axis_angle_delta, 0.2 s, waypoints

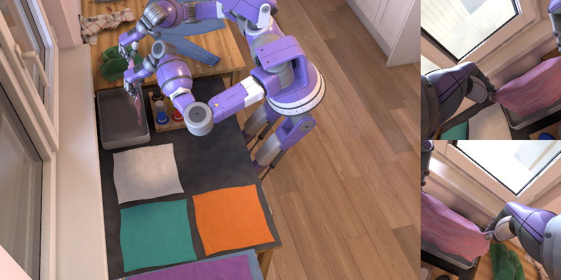R 542 -209 248, 13 0 -99, 99 -1 13, 0, tips 16 41 125, 22 51 126, 5 51 126, -13 47 122. L 544 -14 249, 14 0 -99, -99 1 -14, 0, tips 13 -42 124, 22 -50 126, 4 -50 126, -13 -47 122. Base. Camera 519 1186 1392, -14 -61 -78, -97 23 -1

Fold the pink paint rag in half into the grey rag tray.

right position: 0.0 0.0 0.6; rotation: -0.12 -0.99 0.11 0.2; gripper: 0.1; thumb: 0.6 4.5 -2.7; index: -0.5 -2.9 -1.5; middle: 0.0 -1.4 -0.8; ring: 0.0 0.1 0.0
left position: 0.0 0.0 0.6; gripper: 0.1; thumb: 0.8 -4.0 -2.6; index: -0.4 2.6 -1.5; middle: 0.1 1.5 -0.8; ring: 0.0 0.0 0.0
